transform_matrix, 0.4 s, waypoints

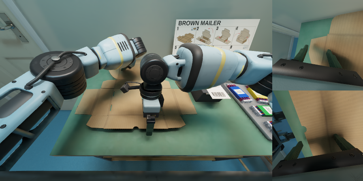R 379 -45 33, -28 0 -96, 96 0 -28, 106. L 727 118 40, 38 59 -71, 0 -77 -64, 63. Base. Head 0 50. Camera 225 0 388, 65 0 -76, 0 -100 0
right matrix: 0.000 0.961 -0.275 0.379 1.000 0.000 -0.001 -0.045 -0.001 -0.275 -0.961 0.033; gripper: 0.106
left matrix: 0.926 -0.004 0.378 0.727 -0.244 -0.771 0.589 0.118 0.289 -0.637 -0.715 0.040; gripper: 0.063
base: 0.000 0.000 0.000
head: 0.001 0.868

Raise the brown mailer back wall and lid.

right matrix: 0.000 0.977 -0.215 0.375 1.000 0.000 -0.001 -0.045 -0.001 -0.215 -0.977 0.032
left matrix: 0.936 -0.006 0.351 0.727 -0.199 -0.833 0.516 0.122 0.290 -0.553 -0.781 0.038; gripper: 0.075
